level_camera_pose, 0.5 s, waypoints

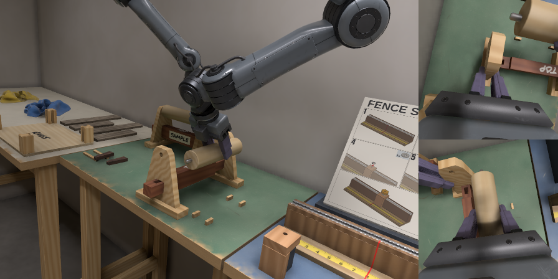R 53 275 816, 34 84 42, 77 0 -63, 49. L 46 311 971, 37 88 -29, -62 0 -78, 18. Base. Camera 418, 3 29 96, 100 -10 0
R513569454534584542577500437049 L511578493537588471438500422018 B500500500

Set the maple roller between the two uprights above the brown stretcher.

R502567463534584543578500438040 L511578493537588470438500422000
